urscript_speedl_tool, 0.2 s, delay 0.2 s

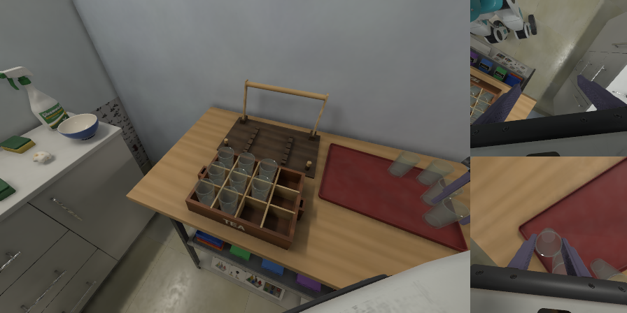R 569 445 241, -9 100 -4, -39 0 92, 54. L -394 200 77, 0 100 0, -96 0 -30, 128. Base. Head -17 46. Camera 522, 0 72 70, 100 0 0

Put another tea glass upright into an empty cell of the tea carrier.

speedl(in_tool([0.015, 0.000, -0.162, 0.00, 0.00, 0.00]), a=5) # right
rq_move(156) # right
speedl(in_tool([0.000, 0.000, 0.000, 0.00, 0.00, 0.00]), a=5) # left
rq_move(0) # left
set_base([0.000, 0.000, 0.00])
set_head([0.00, 0.00])
